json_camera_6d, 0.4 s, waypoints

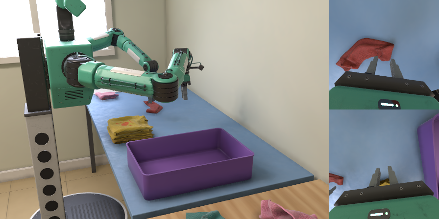R 100 -65 1725, 9 93 37, 16 35 -92, 23. L -79 -57 2106, 1 95 32, -34 31 -89, 37. Base. Camera 740, -2 -94 -34
{"right": {"position": [0.100, -0.065, 1.725], "rotation": [0.983, -0.142, 0.113, 0.157, 0.352, -0.923], "gripper": 0.023}, "left": {"position": [-0.079, -0.057, 2.106], "rotation": [0.942, 0.100, -0.320, -0.335, 0.309, -0.890], "gripper": 0.037}, "base": [0.000, 0.000, 0.000]}

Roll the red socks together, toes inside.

{"right": {"position": [0.100, -0.065, 1.725], "rotation": [0.983, -0.142, 0.113, 0.157, 0.352, -0.923], "gripper": 0.023}, "left": {"position": [-0.087, -0.016, 2.095], "rotation": [0.931, 0.111, -0.349, -0.356, 0.493, -0.794], "gripper": 0.037}, "base": [0.000, 0.000, 0.000]}
